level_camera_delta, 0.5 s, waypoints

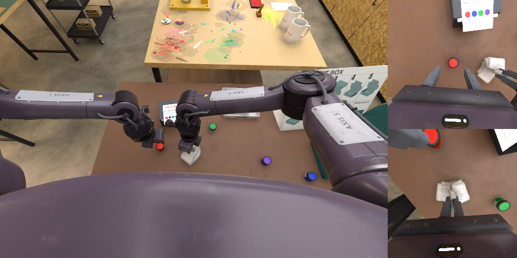R -17 664 244, -1 100 -2, 38 2 93, 7. L -167 630 258, 2 99 17, 100 -1 -5, 59. Base. Camera 741, 0 89 45, 100 0 0

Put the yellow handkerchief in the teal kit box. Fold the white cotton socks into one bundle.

R494522488506505497500 L500502500500500500499 B500500500
